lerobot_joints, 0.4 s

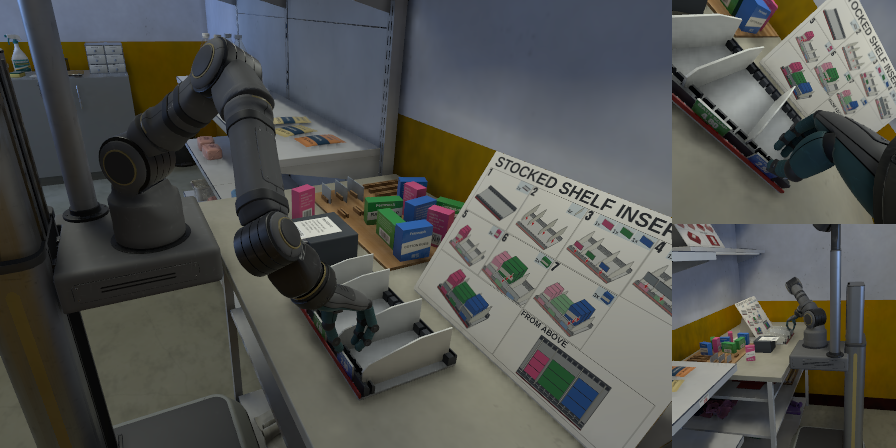R joints 39 46 -46 96 83 65 -121, 287 -423 55, 3 -6 -100, 100 -5 3, 14, tips 13 26 105, 18 53 105, 3 53 105. Torso joints 530. Base. Camera 45 -867 495, 40 81 -44, 90 -43 3
{"j1.pos": 39.3, "j2.pos": 46.1, "j3.pos": -46.2, "j4.pos": 96.0, "j5.pos": 82.7, "j6.pos": 65.3, "j7.pos": -120.8, "grip.pos": 18, "thumb_x.pos": 12.7, "thumb_y.pos": 25.9, "thumb_z.pos": 104.7, "index_x.pos": 17.6, "index_y.pos": 52.7, "index_z.pos": 105.4, "middle_x.pos": 3.5, "middle_y.pos": 52.8, "middle_z.pos": 105.5, "t1.pos": 529.9, "forward.pos": 0.0, "left.pos": 0.0, "turn_left.pos": 0.0}

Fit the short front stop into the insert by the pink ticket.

{"j1.pos": 17.0, "j2.pos": 25.9, "j3.pos": -53.2, "j4.pos": 116.3, "j5.pos": 75.8, "j6.pos": 53.9, "j7.pos": -114.7, "grip.pos": 17, "thumb_x.pos": 12.6, "thumb_y.pos": 26.1, "thumb_z.pos": 104.7, "index_x.pos": 17.6, "index_y.pos": 52.5, "index_z.pos": 105.3, "middle_x.pos": 3.5, "middle_y.pos": 52.9, "middle_z.pos": 105.4, "t1.pos": 530.6, "forward.pos": 0.0, "left.pos": 0.0, "turn_left.pos": 0.0}
